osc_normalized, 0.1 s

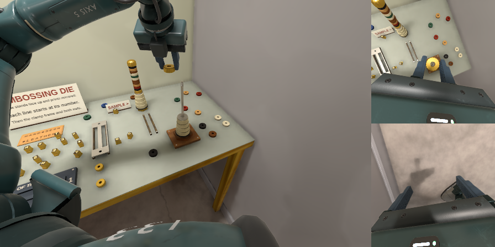R -32 -372 320, -19 -5 -98, -81 58 13, 110. L 497 233 1112, 49 12 -86, 22 -98 0, 32. Base. Head 21 42. Camera 107 30 1276, 69 27 -67, 36 -93 0

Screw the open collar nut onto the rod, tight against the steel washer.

[0.000, 0.000, 0.000, 0.000, 0.000, 0.000, -1.00, 0.008, -0.056, -0.019, 0.000, 0.000, 0.000, 0.59, 0.000, 0.000, 0.000, 0.000, 0.000]
